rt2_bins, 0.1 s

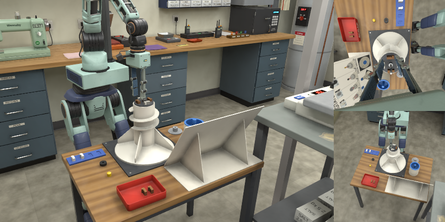R 419 13 299, 1 -1 -100, -100 -8 -1, 40. Base. Camera 1421 -655 737, -71 58 -40, 63 77 1

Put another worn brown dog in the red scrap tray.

0 127 127 126 128 128 116 181 128 128 128
